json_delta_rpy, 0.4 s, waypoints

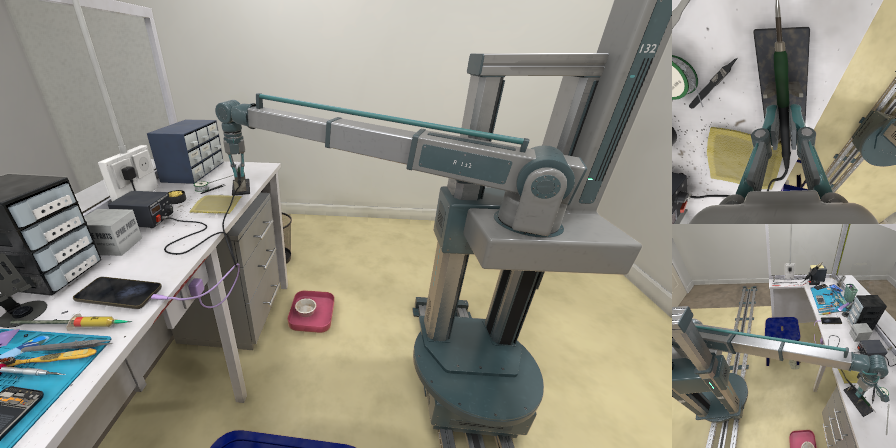R -322 -907 69, -8 -3 -100, -32 95 0, 11. Base. Camera 829 -446 476, -88 -7 -47, -7 100 0

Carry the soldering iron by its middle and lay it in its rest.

{"arm": {"position": {"x": 0.1, "y": 0.1, "z": -14.1}, "rotation": {"roll": 0.0, "pitch": 0.0, "yaw": -0.1}, "grip": 0.00}, "base": {"forward": 0.1, "left": 0.0, "turn_left": 0.0}}
